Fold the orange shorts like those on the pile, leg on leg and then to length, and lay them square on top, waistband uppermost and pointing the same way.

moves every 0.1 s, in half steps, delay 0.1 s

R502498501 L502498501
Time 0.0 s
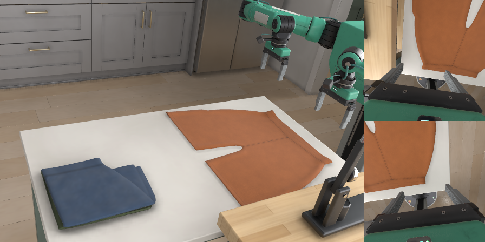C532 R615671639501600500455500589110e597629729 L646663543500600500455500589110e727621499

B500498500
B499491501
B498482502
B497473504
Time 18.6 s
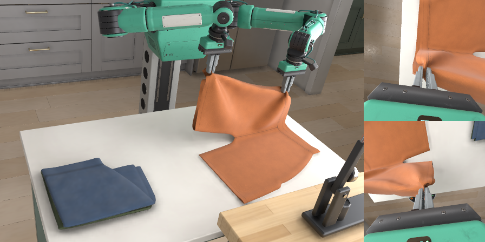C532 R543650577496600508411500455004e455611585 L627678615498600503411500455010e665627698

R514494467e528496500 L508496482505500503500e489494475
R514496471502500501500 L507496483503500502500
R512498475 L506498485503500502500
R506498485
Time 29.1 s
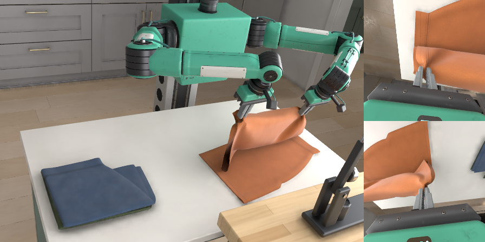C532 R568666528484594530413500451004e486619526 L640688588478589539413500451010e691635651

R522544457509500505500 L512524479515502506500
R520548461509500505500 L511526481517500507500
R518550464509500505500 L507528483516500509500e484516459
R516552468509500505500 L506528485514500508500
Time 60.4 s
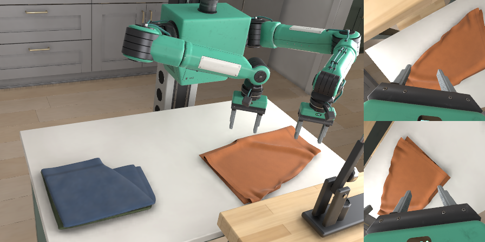C532 R572680538500600500403500522070e481608529 L630683536500600500402500522070e672621619

R494506543500536500500e507488504 L496500495500536500500
R495508545501536498500 L496502495500536500500
R498508547501536498500 L494502494500536500500
R500508548500536500500 L494504494500536500500
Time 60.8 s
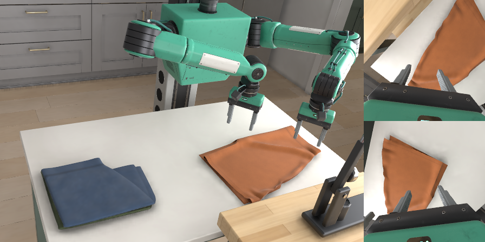C532 R571682547500600500412500548070e482605530 L629684534500600500412500548070e671622617

R500510548500536500500 L492506493498536499500
R501510547500536500500 L492508493498536499500
R505512544500538500500 L491508492500536500500e491508488
R506514542500538500500 L491508492500536500500e489504487
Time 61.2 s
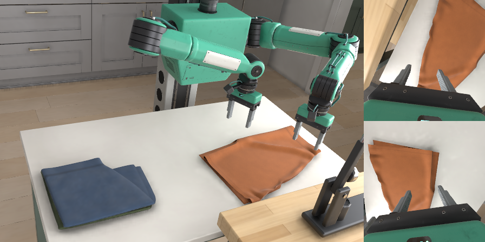C532 R571685557500600500428500570070e487603531 L627686533500600500428500570070e670624615

R506514538501536498500 L490508494500536500500
R507512536501536498500e527490506 L490510494500536500500
R508512530500536500500 L489510496500536500500
R510512527500536500500 L489510496498538499500
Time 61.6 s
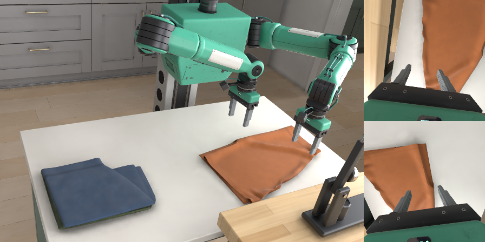C532 R573688564500600500450500587070e492600532 L625688531500600500450500586070e668625613

R510514522501536498500 L487510495500538500500
R509514521501536498500 L482512495500536500500
R510514519500536500500 L482512495500536500500
R511514520500536500500 L482514495500536500500
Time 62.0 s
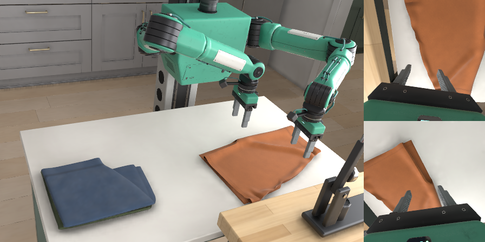C532 R576692569500600500478500598070e497600533 L622691529500600500479500598070e667628611

R512514519500536500500e528494507 L482516495500536500500e486508485
R509514517498536499500 L482516495498536499500
R510514515498536499500 L483514493498536499500
R510516515501536498500 L482516495500536500500
